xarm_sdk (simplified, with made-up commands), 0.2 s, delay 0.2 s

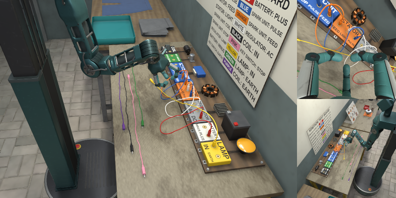R 468 -50 132, 53 3 -84, 19 -98 9, 24, tips 0 -20 137, 17 10 137, -18 10 136. Base. Camera 233 -894 755, 13 75 -65, 99 -14 3
arm.set_servo_cartesian([468.3, -49.7, 131.8, 173.8, -31.9, 14.3])
arm.set_gripper_position(135)
arm.move_thumb(0.0, -20.2, 136.8)
arm.move_index(17.0, 9.8, 136.9)
arm.move_middle(-17.6, 10.2, 136.1)
base.move(0.0, 0.0, 0.0)

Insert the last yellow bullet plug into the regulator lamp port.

arm.set_servo_cartesian([455.2, -1.0, 126.3, 191.5, -23.5, 4.0])
arm.move_thumb(0.0, -21.0, 137.1)
arm.move_index(17.7, 10.3, 136.3)
arm.move_middle(-17.6, 10.2, 136.3)
